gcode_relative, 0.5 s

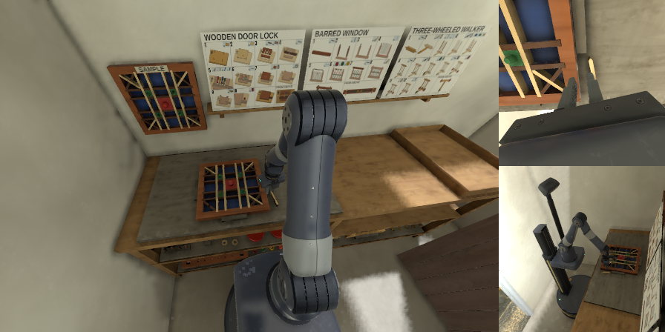R 453 -22 90, 1 1 -100, 21 -98 -1, 20. Base. Head -8 48. Camera 19 142 769, 66 -10 -74, -15 -99 0

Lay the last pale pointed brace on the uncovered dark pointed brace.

G91 G1 X0.2 Y-20.1 Z-0.3 A0.2 B0.1 C-2.2 S20.3
